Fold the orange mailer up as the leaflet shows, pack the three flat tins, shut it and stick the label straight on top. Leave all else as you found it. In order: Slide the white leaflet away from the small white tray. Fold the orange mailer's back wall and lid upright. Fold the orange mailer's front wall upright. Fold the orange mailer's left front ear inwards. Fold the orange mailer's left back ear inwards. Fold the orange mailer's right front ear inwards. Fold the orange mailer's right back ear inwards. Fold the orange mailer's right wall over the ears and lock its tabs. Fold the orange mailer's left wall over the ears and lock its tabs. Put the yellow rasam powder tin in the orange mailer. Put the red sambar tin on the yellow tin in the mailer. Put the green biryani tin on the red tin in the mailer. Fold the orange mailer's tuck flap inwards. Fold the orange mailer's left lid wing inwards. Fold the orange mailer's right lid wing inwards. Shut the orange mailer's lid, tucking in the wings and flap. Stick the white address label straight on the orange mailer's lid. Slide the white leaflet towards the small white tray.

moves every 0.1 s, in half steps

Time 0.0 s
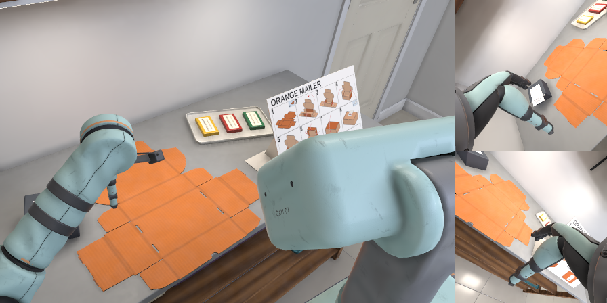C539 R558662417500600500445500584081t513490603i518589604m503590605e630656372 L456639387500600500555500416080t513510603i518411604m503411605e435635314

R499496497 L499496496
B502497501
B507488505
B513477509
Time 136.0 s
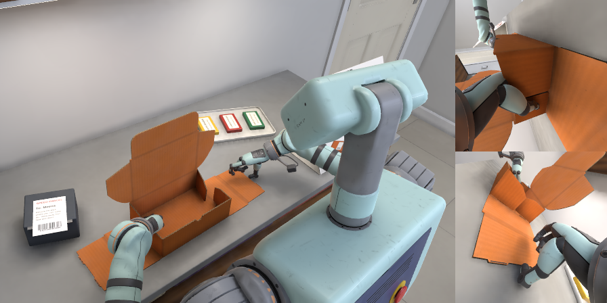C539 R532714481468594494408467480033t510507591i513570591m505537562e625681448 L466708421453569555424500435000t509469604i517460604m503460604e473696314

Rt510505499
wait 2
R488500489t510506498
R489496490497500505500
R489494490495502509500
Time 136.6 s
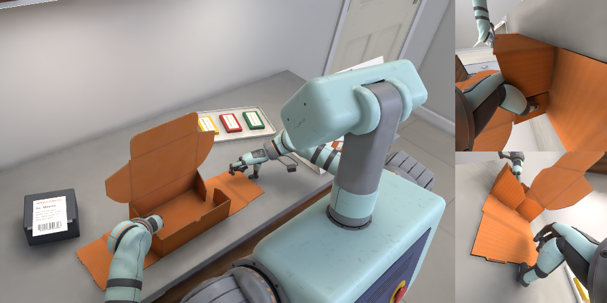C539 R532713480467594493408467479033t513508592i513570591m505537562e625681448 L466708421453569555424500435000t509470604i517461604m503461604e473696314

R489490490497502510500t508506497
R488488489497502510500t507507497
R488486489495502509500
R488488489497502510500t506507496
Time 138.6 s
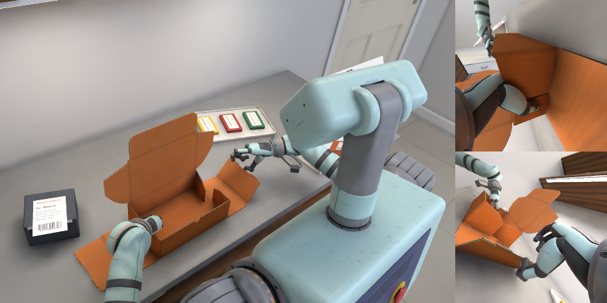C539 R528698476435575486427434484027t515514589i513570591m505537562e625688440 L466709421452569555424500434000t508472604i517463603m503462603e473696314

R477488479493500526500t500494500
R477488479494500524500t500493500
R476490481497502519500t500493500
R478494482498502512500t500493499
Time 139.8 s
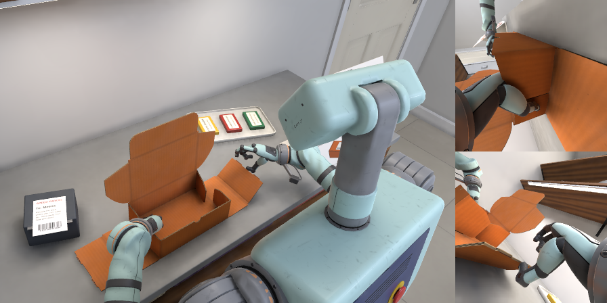C539 R531697479421562498438421499033t513507591i513570591m505537562e624696427 L466709421453569555424500435000t508472604i517463603m503462603e474696314

R518508521500520500500t500502500
hold
R502500501t500501500
hold
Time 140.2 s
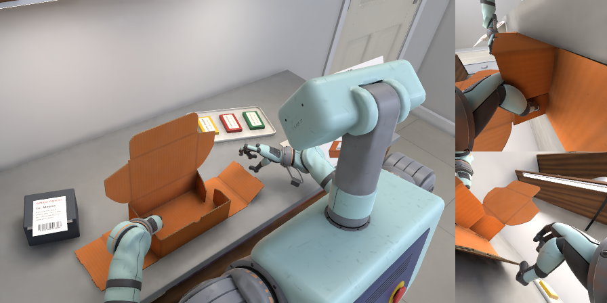C539 R533699482421562505438421504032t513509591i513570591m505537562e625696424 L466709421453569555424500435000t508472604i517463603m503462603e474696314

hold
R500498500
hold
R502496501
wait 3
Rt500500501i500500502m500500501
Rt501497506i500505508m500501510
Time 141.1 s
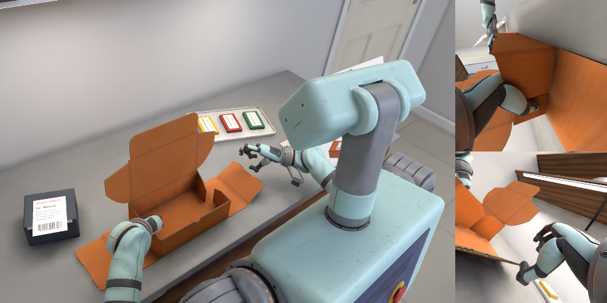C539 R533699482421562505438421504032t513509591i513570591m505537562e625696425 L466709421453569555424500435000t508472604i517463603m503462603e474696314

Rt501490511i502512513m499509527
Rt501484511i503515511m499533539
Rt500485506i504510505m499550531
Rt501491502i504504501m500538515
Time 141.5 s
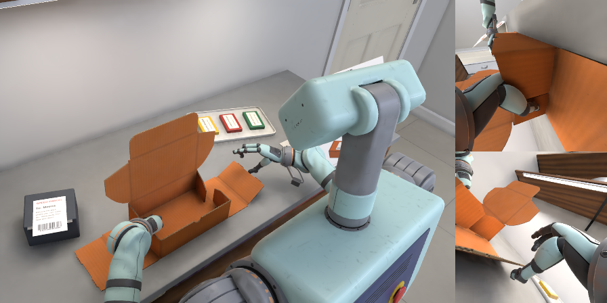C539 R533699482421562505438421504069t514494604i515587605m503565603e625696425 L466709421453569555424500435000t508472604i517463603m503462603e474696314

Rt499497500i502502500m500522502
Rt499498500i501503499m500510500
hold
hold
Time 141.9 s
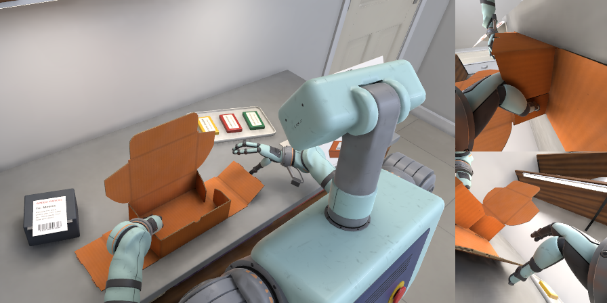C539 R533699482421562505438421504081t513490603i517587605m504589606e625696425 L466709421453569555424500435000t508472604i517463603m503462603e474696314

hold
R511500501488504498500t500505501i500495500m500495499
R521502504474510498500t500511501i500489500m500489499
R523502503470512498500t500515501i500490500m500489500
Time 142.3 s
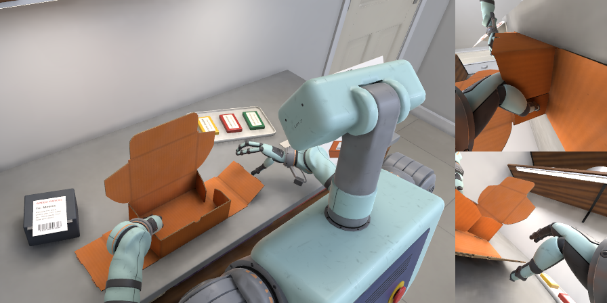C539 R536699483422563501438423517070t513497605i517579607m504582605e628696424 L466709421453569555424500435000t508472604i517463603m503462603e474696314

R523504503469512495500t499513500i501493499m500488500
R523504503469512495500t499511500i501492499m500488500
R523502503468512497500t500512500i500489500m500488500
R523504503468512497500t500512500i500488500m500488500
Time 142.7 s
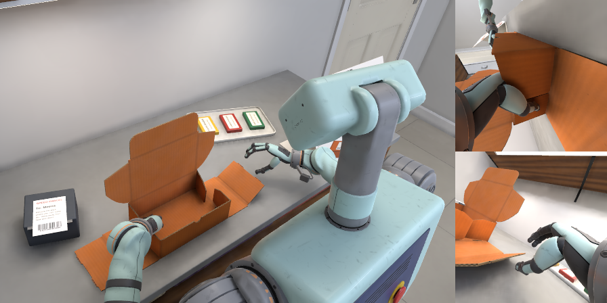C539 R541700483424565492438433541043t513512605i518568605m504567605e635692424 L466709421453569555424500435000t508472604i517463603m503462603e474696314

R523504503471510496500t500503500i500498500m500499500
R523502503471510496500t501514497i500491498m500496499
R523504503469512495500t500502500i500495500m500496500
R521506502469512495500t500506499i500495500m500496500
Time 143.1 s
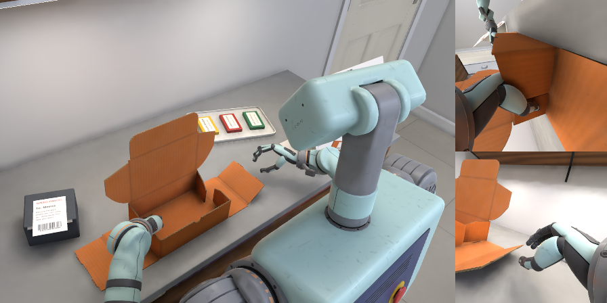C539 R546702483426565483441447561027t513521604i518560605m504562605e642687425 L466709421453569555424500435000t508472604i517463603m503462603e474696314

R518508500470512498500t501517495i499488497m500492498
R513512498470512498500t500499500i500499500m500499500
R506516497471510496500t500494502i500503501
R499524493469510495500t499489503
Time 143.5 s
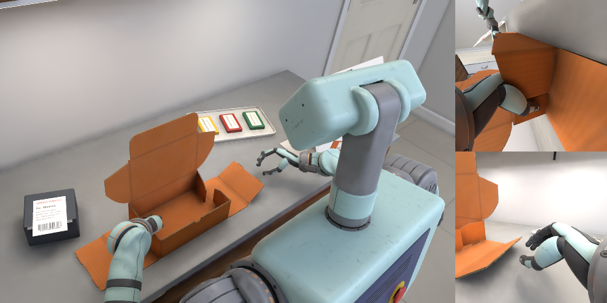C539 R549705482425562475445465576024t513522604i518558605m504559605e647682427 L466709421453569555424500435000t508472604i517463603m503462603e473696314

R495530488469512495500
R491530486471512496500t500498500
R490528488472510497500
R495516493483506498500
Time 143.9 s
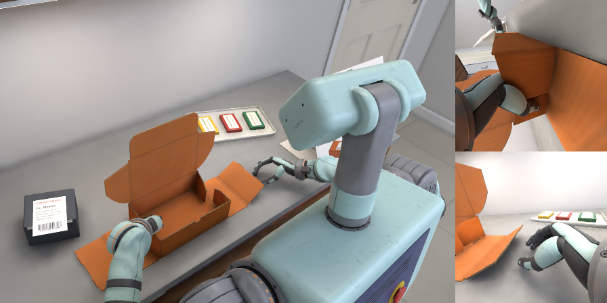C539 R547712479425557468451485586028t513519605i518559605m504560605e649679431 L466709421453569555424500435000t508472604i517463603m503462603e473696314

R499504497
hold
hold
R478498482
R456500463498500499500
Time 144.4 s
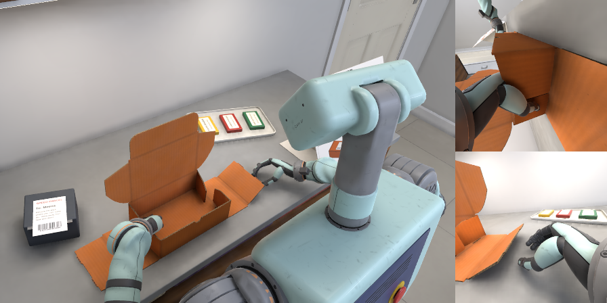C539 R545712478425557468452485586028t513519604i518559605m504560605e648678432 L466709421453569555424500435000t508472604i517463603m503462603e474696314

R449498455
R448496453
R451490456
R459484465503498499500
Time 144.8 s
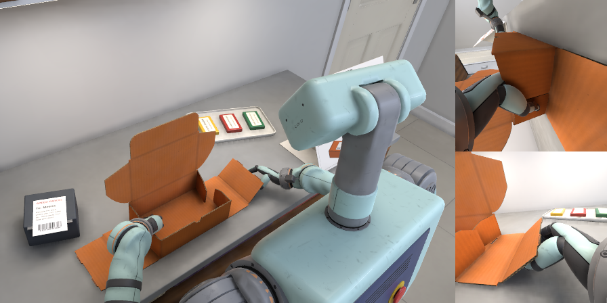C539 R533711468425557467452486587028t513519604i517559605m504560605e642686428 L466709421453569555424500435000t508472604i517463603m503462603e474696314

R475478475515492501500
R485476481525484504500
R490478488529480504500i501500500e509476530
R490482488529480504500e508470536
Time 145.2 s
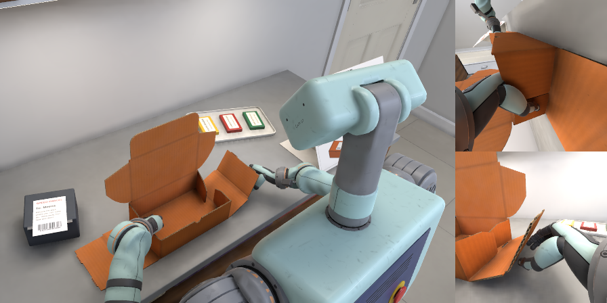C539 R530707464427561470444471578029t513519604i517561605m504560605e642685430 L466709421453569555424500435000t508472604i517463603m503462603e474696314

R489484487529480504500
R489486487530478502500i501497500
R489488487530478502500
R490490485530478502500i501494499
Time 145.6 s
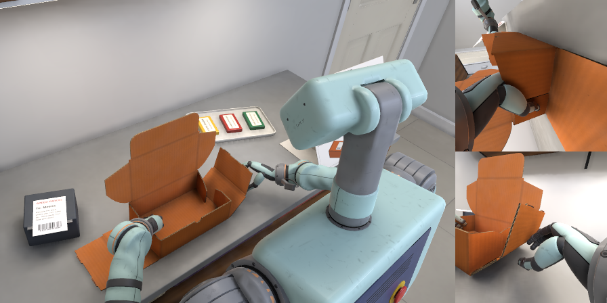C539 R528703462429565474435453560031t513519604i517565606m504560605e644674441 L466709421453569555424500435000t508472604i517463603m503462603e474695314

R490492488530478502500i501492499 L501506503502500501500
R491492491530480502500i501490499 L501502503504500502500
R491490491531480501500i501489499 L500498504505500503500
R489490487531478501500 L501494503504500505500
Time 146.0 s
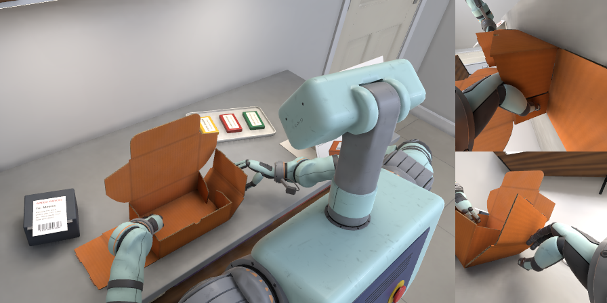C539 R527701461430568480430439537028t513519604i518560605m504560605e640657456 L466708422451567556425500434000t510471604i517462603m503462604e475696314

R488490489531478501500i501493499 L502492501504500505500
R489486490532480503500i500498499 L500490500507500504500
R489484490532480503500i500502500 L501492498
R489486490530480502500i500504501 Lt506465481i498520488
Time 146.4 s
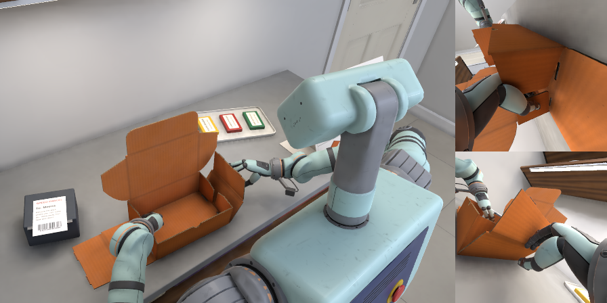C539 R524699459431571486428432510024t513519604i518552604m504560605e636652461 L466707422449564558425500434000t510471604i517461604m503461604e475697313

R489486490530480502500i500506501
R485486490529480504500i500507501
R483486489529480504500i500507501
R484486487530482502500i500506501
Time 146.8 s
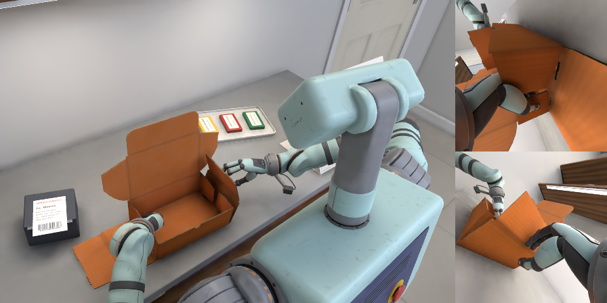C539 R521697458431572492430430483027t513519604i518557604m504560605e631647465 L466707422449564558425500434000t510470604i517461604m503461604e475696313

R482484486529482504500i500506501
R481486485528482503500i500505501
R474490477520490501500i500504501 Lt505466481i498520487m502511493
R467494472513496498500
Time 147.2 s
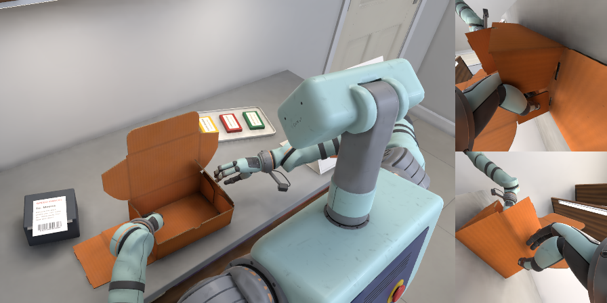C539 R516694455430571499435435462029t513519604i518561605m504560605e627646467 L466707422449564558425500434000t510470604i517461604m503461604e475696313

R470504475518498496500
R475512483528496494500
R482518491533496493500 Li498522486m501510493
R487522495534496491500i501501501
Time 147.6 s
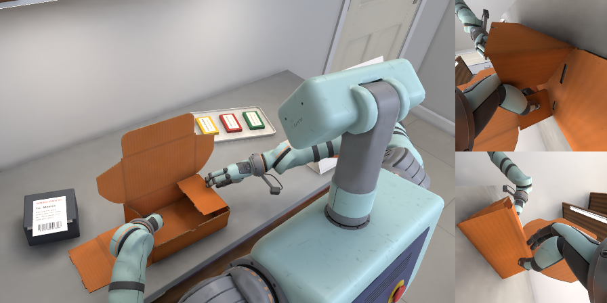C539 R511696451432573510434446448031t513519604i517564606m504560605e622649468 L465707422449564558425500434000t511470604i517460605m503461604e475696313

R489522499535496489500i501497500
R492522503537496490500i501495500
R495524506537496490500i501493500m500497500 Lt503467482
R495526506534496486500i501490499
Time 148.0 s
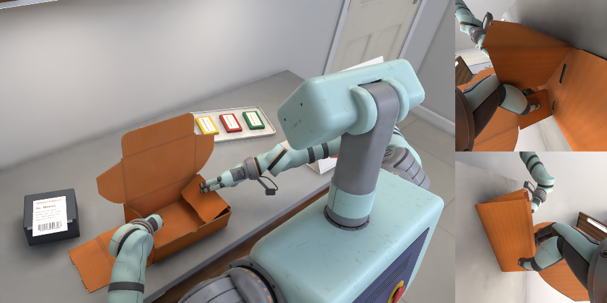C539 R508699452436571527434466434033t513519604i517568606m503562605e619650469 L465707422449564558425500434000t511470604i517460604m504461604e476696313

R495532509525494477500i501488499m500496500
R496534512516490470500i501487499
R497534514498492470500t500502500i501493499
R501534516479496471500t501511498i501488498m501494498
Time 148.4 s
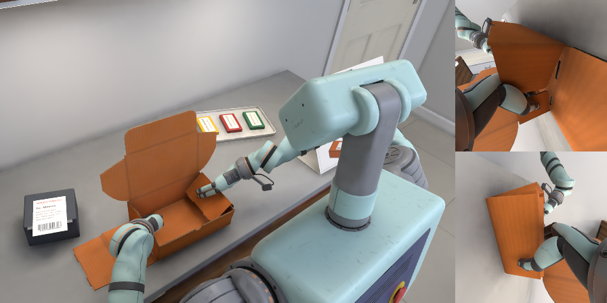C539 R507703452445578530435482426037t512517605i516570606m502564606e607638473 L465707421449564558425500434000t510470604i517461604m504460604e475696313

R504536518472498472500t502524493i501480496m502489496
R503536520475500474500t504535486i502470494m502482495
R504534518488502480500t505536485i502468493m502480495
R503534515498502486500
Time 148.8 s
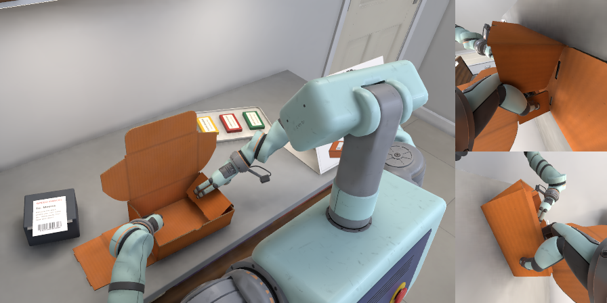C539 R507705453455588514434477429037t511521604i515572605m501569606e593622475 L466707421449564558425500434000t510470604i517461604m504460604e475696314

hold
hold
R504522509505506491500
R504508505505508491500 Lm501512492
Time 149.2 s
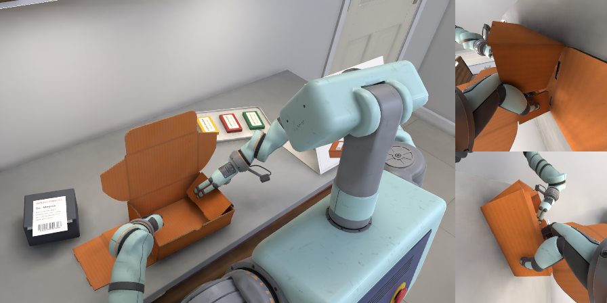C539 R507704453456589514433478429036t511522604i515572605m501569606e593621475 L466707421450564558425500434000t510470604i517461604m504460604e475696314

R504496500502508492500
R506486497501508494500
R506476492502508496500t504532486i501472494m502481495
R506472489504508497500t502529489i501478495m502486496
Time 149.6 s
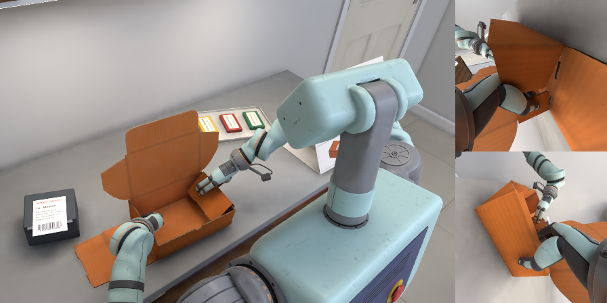C539 R507702453459590516428480433031t514520604i516565605m502562606e597621475 L466707422450564558425500434000t510470604i517461604m503461604e475697313

R503480490t500523492i501485497m501492497
R500492496501502498500t499516495i500490498m501494498
Rt498512497i500493499m501496499
Rt498509498i500494499
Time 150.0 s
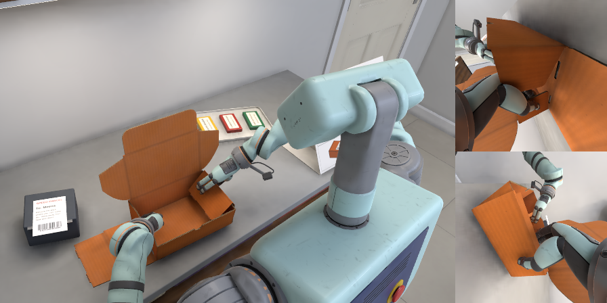C539 R508699452460590518427481435032t514519604i517565605m503562605e599621475 L466707422450564558425500434000t510470604i517461604m503461604e475696313

R502498496t498508498m500497499 Lt503467483m502512492
Rt498513497i500493499m500496499
R497498501500496500500t499519495i500490499m500495499
R488500510500488500500t499522493i500489498
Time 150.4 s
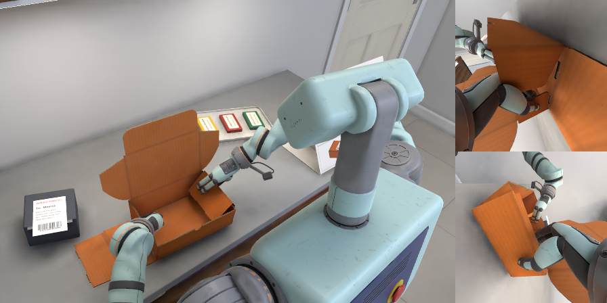C539 R508699452460590517427481434032t513519604i517565605m503562605e598620475 L466707422450564558425500434000t509471604i517462604m503461604e475696313

R484502518500486500500t499522493
R483504520501486498500t499519494
R488506514501488498500t499517495
R496510507
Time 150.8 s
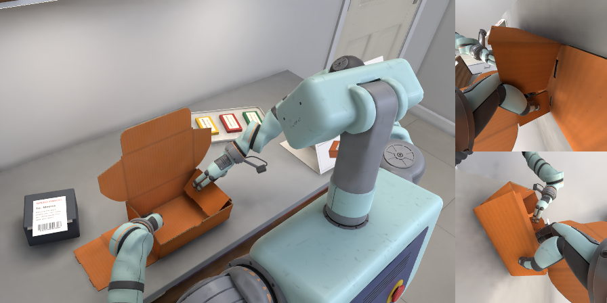C539 R504701456459590513435480427030t513521604i517565605m503562606e586612473 L465707422449564557425500434000t509471604i517462604m503462604e475696313

R501508503
Rt498516496i500490499
R501500498
hold
Rt498514496i500491499
Rt499507498i500495499m500498499
R500502500t500501500i501500500m501500500
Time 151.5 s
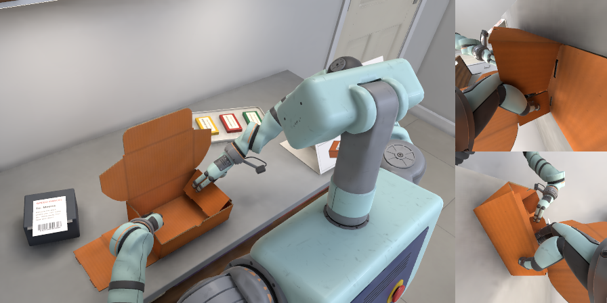C539 R504702456458590513435480427031t513520604i517565605m503562605e586613473 L465707422449564557425500434000t509471604i517462604m503462604e475696313

R502500501t500499500i500501500m500501500
R504498502t500499500i500501500m500502500
R505498503t500498500i500501500m500502500
R507496504t500497500i500502500m500503500
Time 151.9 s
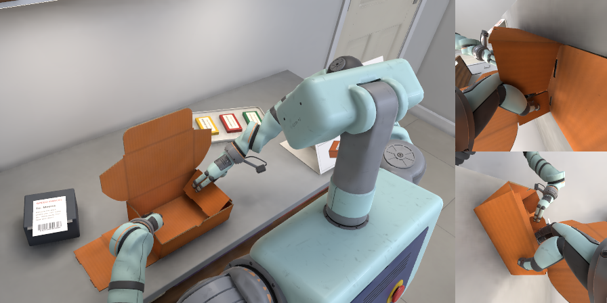C539 R504702457459590513435481427035t513518604i517568605m503564605e586613473 L465707422449564557425500434000t509471604i517462604m503461604e475696313

R511484501t500490500i500508500m500508500
R513466498t499488500i500511500m500510500
R516452495i501509500m500507500
R518446491i501506500 L501498498
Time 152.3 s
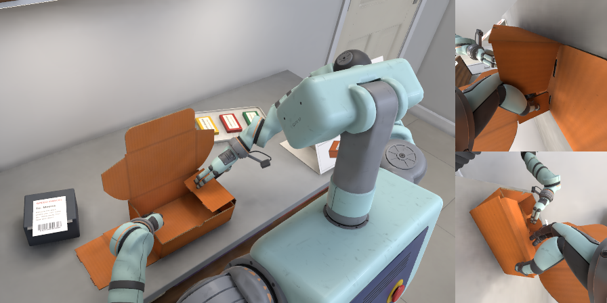C539 R507695457459590513435481427056t513508605i517580605m503573606e589607472 L466707422450564558425500434000t509471604i517462604m503461604e475696313

R517440484e515446485
R515430476i501500500e513438480
R517432464497504501500i500496500e529452484
R519442451491512504500i500494500
